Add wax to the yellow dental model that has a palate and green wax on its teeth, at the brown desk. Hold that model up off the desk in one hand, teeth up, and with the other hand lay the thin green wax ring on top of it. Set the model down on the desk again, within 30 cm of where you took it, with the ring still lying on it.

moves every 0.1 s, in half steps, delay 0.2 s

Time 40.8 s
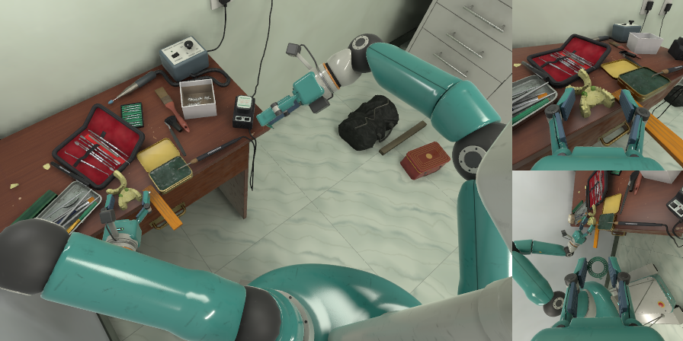C561 R511648366423558475538574555036e589603317 L427697337487524596599500513074e433611279

hold
L500498500500500500500
hold
hold
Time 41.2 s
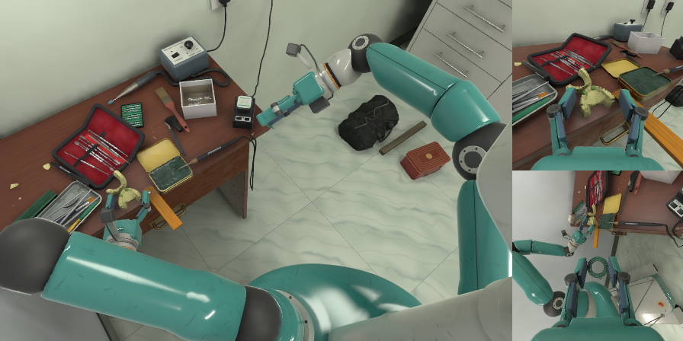C561 R511648366423558475538574555036e589603317 L427697338486525596599500514067e433610279

hold
hold
L500498500500500502490
hold
L500498500500500500500
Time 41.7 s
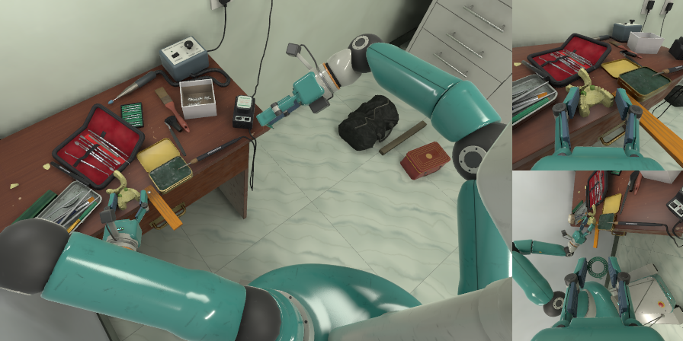C561 R511648366423558475538574555036e589603317 L427697338486524596599500514061e433610279

hold
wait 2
R500496498503500497500 L500494500
R502496498508500493500 L500488500
R507494497515500489500 L502476502
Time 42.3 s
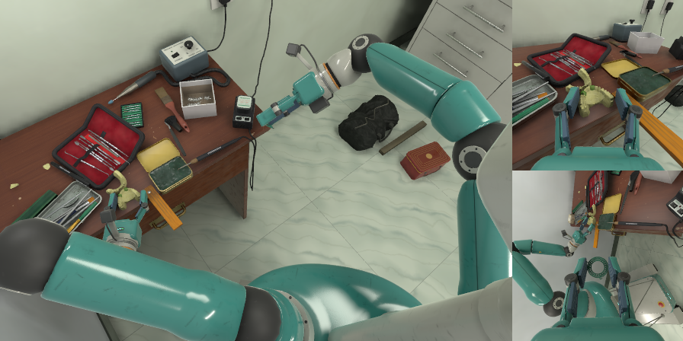C561 R511648366423558475538574555036e589603317 L427697338487525596599500514061e433610279

R509494496520500486500 L505464505500502500500
R511490496524500483500 L517454516500508500500
R511490496527498479500 L532450530500514500500
R513490497529500478500 L552454544500520500500
